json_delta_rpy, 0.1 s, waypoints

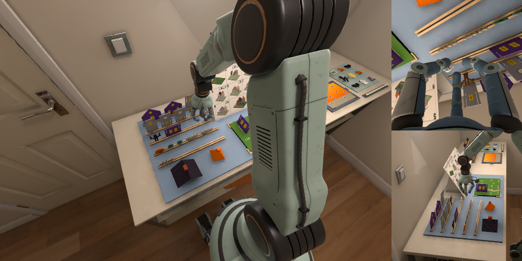R 447 -60 147, -1 -1 -100, 82 57 -1, 26, tips 0 -21 146, 18 10 147, -18 10 147. Base. Camera 37 178 709, 51 -26 -82, -45 -89 0

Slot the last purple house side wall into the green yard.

{"arm": {"position": {"x": 28.2, "y": 70.5, "z": -10.9}, "rotation": {"roll": 0.5, "pitch": -0.4, "yaw": -17.9}, "thumb": {"thumb_x": 0.0, "thumb_y": 0.2, "thumb_z": 0.0}, "index": {"index_x": -0.6, "index_y": 0.6, "index_z": -0.7}, "middle": {"middle_x": 0.7, "middle_y": 0.1, "middle_z": -0.4}}, "base": {"forward": 0.1, "left": -0.3, "turn_left": 0.0}}
